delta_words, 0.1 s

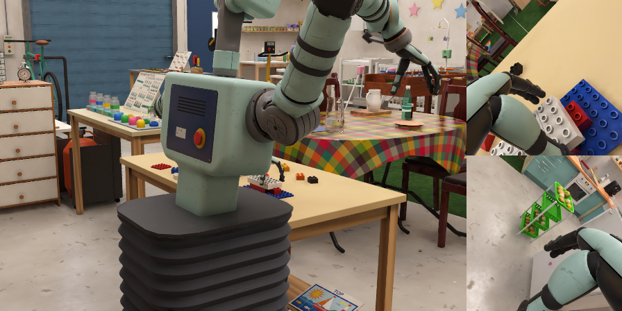R 431 129 1345, 0 100 0, 99 0 15, 81, tips 13 -10 103, 18 89 104, 3 90 105. L 141 513 1961, 4 100 -5, -83 1 -55, 80, tips 13 7 104, 17 -85 105, 3 -86 105. Base. Camera 563, 0 21 98, 100 0 0

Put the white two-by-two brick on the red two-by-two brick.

R right 0 tipaway 0t500500500i500500500 L left 1 up 19 close 1t500499500i500500500m500500500 B500500500
